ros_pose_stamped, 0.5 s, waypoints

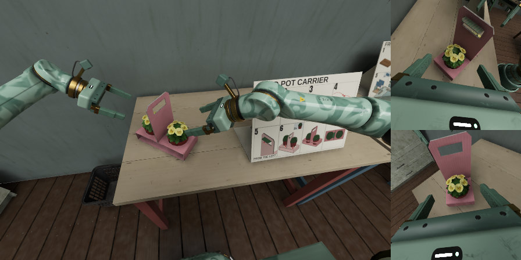R 507 -87 977, 46 67 -58, 82 -57 0, 110. L 635 156 979, -5 -82 -57, -100 6 0, 110. Base. Head -11 47. Camera 180 -16 1289, 67 -14 -73, -20 -98 0
right_pose: {position: {x: 0.5069, y: -0.0874, z: 0.9773}, orientation: {x: -0.786, y: -0.414, z: -0.407, w: 0.213}}
right_gripper: {position: 0.1100}
left_pose: {position: {x: 0.6351, y: 0.1555, z: 0.9786}, orientation: {x: 0.606, y: -0.647, z: 0.317, w: 0.337}}
left_gripper: {position: 0.1096}
base: {forward: 0.0000, left: 0.0000, turn_left: 0.000}
head: {pan: -0.200, tilt: 0.819}

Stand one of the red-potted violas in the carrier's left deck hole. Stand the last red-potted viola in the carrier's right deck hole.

finished: true
